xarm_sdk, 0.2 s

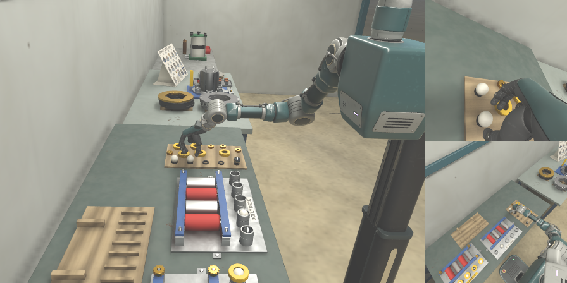R 511 -434 59, -1 0 -100, 84 -54 -1, 40, tips 15 19 125, 23 74 125, 6 74 125, -10 40 66, -21 39 60. Base. Camera 495 815 693, -5 -91 -42, -100 3 5
arm.set_servo_cartesian([511.4, -434.3, 59.2, -179.5, 0.2, 57.5])
arm.set_gripper_position(354)
arm.move_thumb(14.6, 19.1, 124.5)
arm.move_index(23.3, 74.2, 125.0)
arm.move_middle(6.3, 74.1, 125.2)
arm.move_ring(-9.7, 40.1, 65.9)
arm.move_little(-21.4, 38.8, 59.5)
base.move(0.0, 0.0, 0.0)

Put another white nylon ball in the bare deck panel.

arm.set_servo_cartesian([511.9, -434.6, 41.2, -179.6, 0.2, 57.6])
arm.set_gripper_position(288)
arm.move_thumb(14.6, 24.1, 124.5)
arm.move_index(23.3, 69.7, 125.0)
arm.move_middle(6.3, 68.6, 125.2)
arm.move_ring(-9.7, 39.9, 65.6)
arm.move_little(-21.2, 38.7, 59.6)
